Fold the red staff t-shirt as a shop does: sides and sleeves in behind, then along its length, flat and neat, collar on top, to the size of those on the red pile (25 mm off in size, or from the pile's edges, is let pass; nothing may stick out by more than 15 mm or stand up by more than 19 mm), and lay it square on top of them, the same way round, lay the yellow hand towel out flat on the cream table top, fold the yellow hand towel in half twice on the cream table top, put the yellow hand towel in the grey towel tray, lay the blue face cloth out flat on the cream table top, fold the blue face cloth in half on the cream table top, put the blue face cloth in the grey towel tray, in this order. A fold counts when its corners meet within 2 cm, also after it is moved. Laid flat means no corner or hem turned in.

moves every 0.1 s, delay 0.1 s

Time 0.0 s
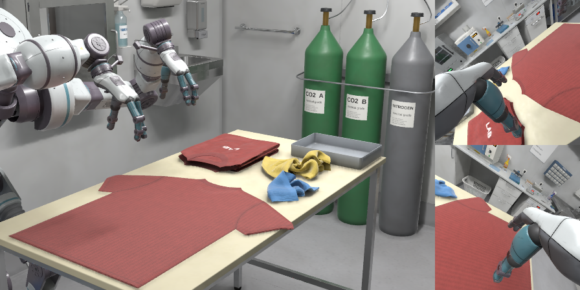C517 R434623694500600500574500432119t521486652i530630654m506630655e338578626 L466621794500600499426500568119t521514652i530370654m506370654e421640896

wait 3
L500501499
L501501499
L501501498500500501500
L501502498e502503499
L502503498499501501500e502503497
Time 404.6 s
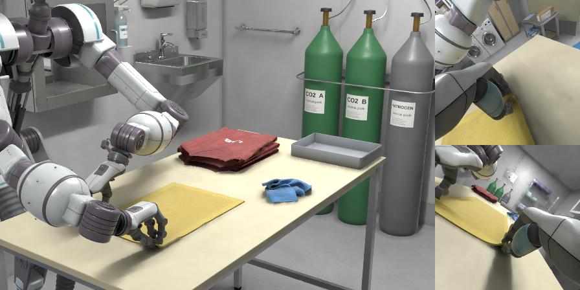C517 R460683634529586541550450570000t521548654i530565655m506563654e352626659 L414685676499600498558502581026t522462651i530416653m506414653e457645805

Lt500503501i500499500
L499502499t500502501i500499501
Lt500503501
Li500499501m500500501
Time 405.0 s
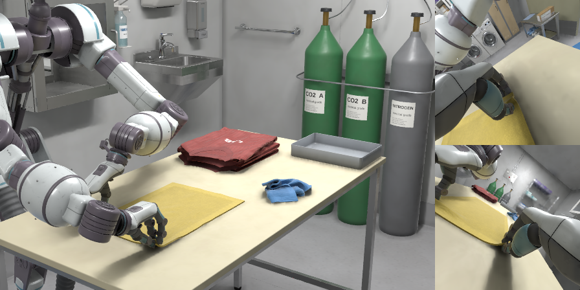C517 R460683634529586541550450570000t521548654i530565655m506563654e352626659 L414685675499600498558502581030t522465652i530415655m506415654e457645804

Lm500501501
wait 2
Rt501516495i499489496m500498499 L501502501
Rt501504498i500500499m500506500 L501500501t500502501
R500501500500501500500t500491500i500512500m500512500 L501498500
Rt500488499i500514499m500515500 L500496500
R499500499t501486500i499514499m500513501 L500494500i500501500m500501500
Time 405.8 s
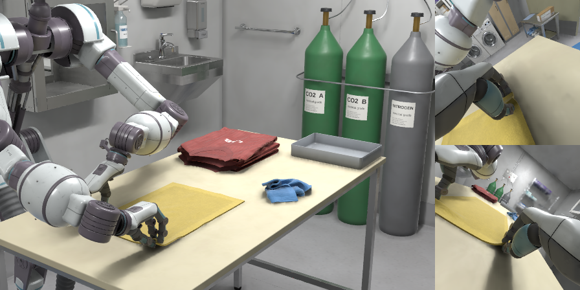C517 R460684634529586541551450570001t521547653i530569655m506569654e352626659 L414685675499600498558502581030t522466653i530414655m506416654e457645804

R498499497t500490500i500507499m500506500 L500492500
R496500494t500493501i500502500 L500492500t500503500i500500499m500498500
R494500491t500494501 L500493500t500506500i500496500m500494500
R492500490 L501493500t500508500i500494500m500492500
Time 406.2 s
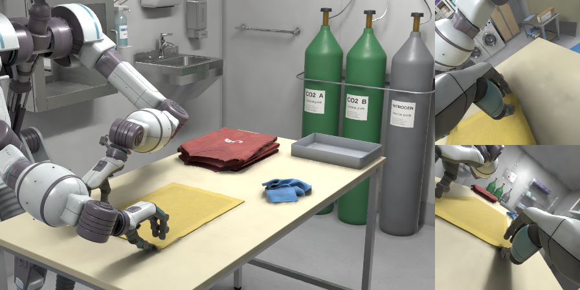C517 R459683633529586541551450570024t522536653i530581654m506581654e352625659 L414681675498600498558503581033t521468653i530415654m506415654e458644804

R492500490i500499500 L502492501m500495500
R494500491 L501492501
R496499494t499497501 L501491501i500499500
R498497497499500501500e497495496 L501491501
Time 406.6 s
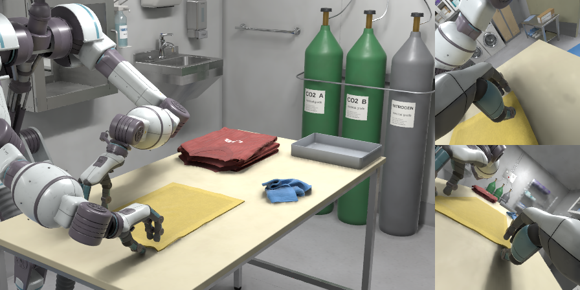C517 R456683629530586541551449570026t522534653i530580654m506581654e352624658 L414678675499600498558503582045t521475653i530409655m506409655e459643804

R499495498498500502500t499499500e492495494 L502491502
R501490500496501502500t500501500e487497492 L502490503
R502485502494501504500t500503500 L502488505
R503479502493502505500 L503485508
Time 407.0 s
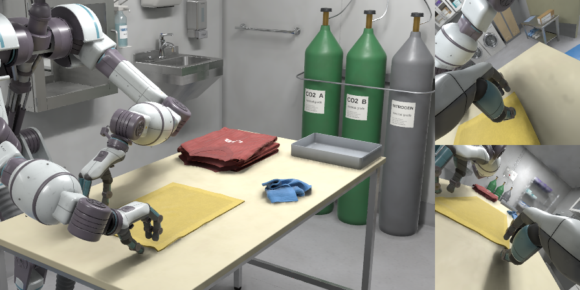C517 R455681628527588538552453571027t521532653i530580654m506581654e349622656 L415675676498600498558503581046t521475653i530409655m506409655e460641804

R503478503492502506500 L504486511
R503477503492502507500 L506485513501500500500
R504475502491503507500 L506484515
R504477502491503507500 L506484516
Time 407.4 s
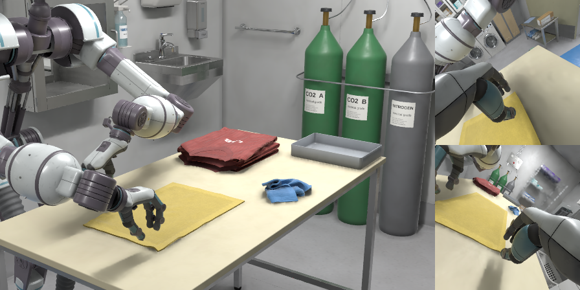C517 R456671629520594526558467575025t521535654i530580654m506581654e342618652 L416668681499600498558502582046t521475653i530409655m506409655e463639807

R504477502491502506500e494481491 L506484515501501499500
R503479503492502506500 L506486514
R503481502493502506500 L505488513501500500500
R502487502495501505500 L504492510
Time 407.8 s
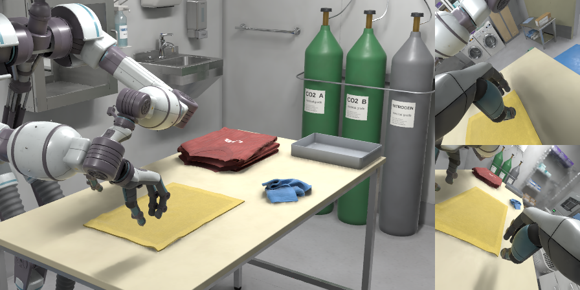C517 R457661629510599511564485575025t521535654i530580654m506581654e339609647 L419660688500600499558501581046t521475653i530409655m506409655e467636813

R502490501497501503500 L503493506
R501495500 L501497503
R500498499499500500500 L500499501
L500500500
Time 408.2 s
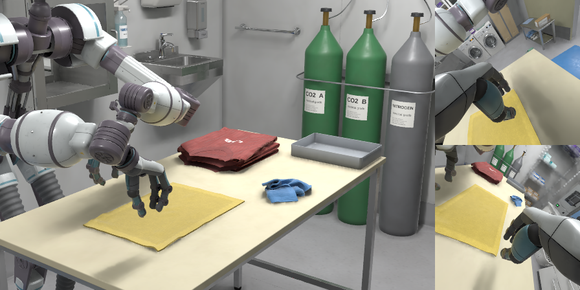C517 R458657629506600507565491575025t521535654i530580654m506581654e340607647 L420658691499600499558501581046t521475653i530409655m506409655e468635814

hold
hold
hold
Rt500498499i500502500m500502500 L501500501500499500500t500499500
R499501501500502500500t500495499i500506500m500506500 L503500502500498500500
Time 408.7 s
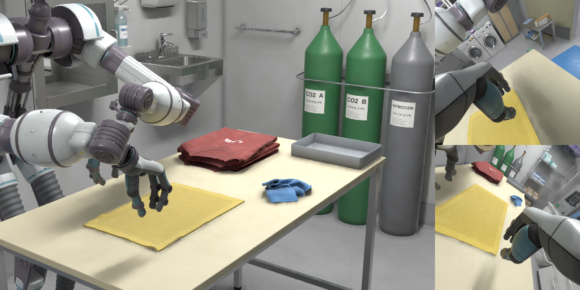C517 R458657629506600506565491575025t521535654i530580654m506581654e339607647 L420658691499600499558501581046t521475653i530409655m506409655e468635814

R498501502500503500500t500492500i500509500m500509500 L506501503500497500500
R497501503500504500500t500492500i500508500m500508500 L508501505500495500500
R497501504500506500500 L510502507500493500500
R496502505500508500500 L512502508500492500500
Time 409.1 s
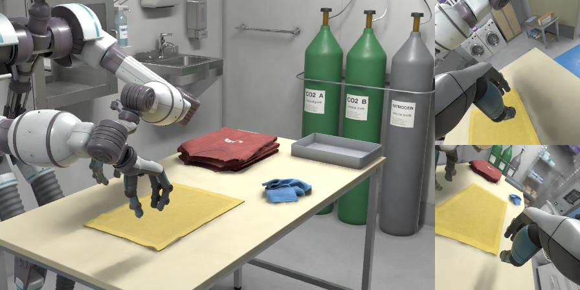C517 R457658630506600506568492573041t521528653i530589654m506589654e337608646 L423658692499600499554501584045t521475653i530409655m506409655e469635817

R496503506500509500500 L514503509500491500500
R495503506500509500500 L517503511500489500500
R495503507501510501500 L518503512500488500500
R494503507501512501500e478498496 L521502512500487499500e505499521
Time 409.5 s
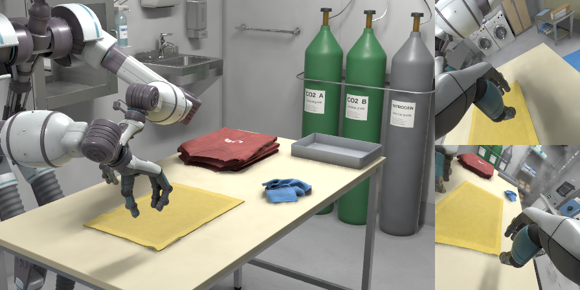C517 R455659632506600505577492563045t521525653i530590654m506591654e329609645 L429659696499600499542501591045t521475653i530409655m506409655e470636824

R494503508500513500500 L521503513500486499500
R493503508500513500500 L523504514500485500500
R492504509500514500500 L523504515500485500500
R492504509500514500500 L525503516500484499500
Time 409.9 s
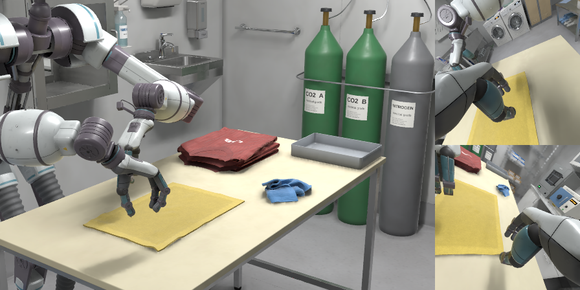C517 R453660636506600505588493548045t521525653i530590654m506591654e320609643 L438661702500600499522501598045t521475653i530409655m506409655e471637833

R492504509500514501500 L526504516500484499500
R493504509500515501500 L525505516500484500500
R493504509500515500500 L526504516500483500500
R492505510500515500500 L526504516500483499500
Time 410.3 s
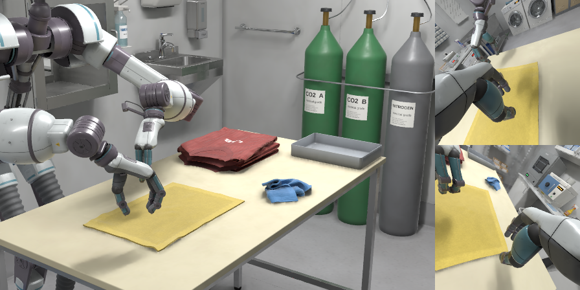C517 R449662640505600503596494527045t521525653i530590654m506591654e311608643 L449662709500600499497501600045t521475653i530409655m506409655e470638843

R492505510500515501500 L526504516500483499500
R492504509500515501500e487495499 L526504516500483499500
R493503510500515500500 L527504516500483499500
R493503510500515501500 L526504516500483500500e499499515
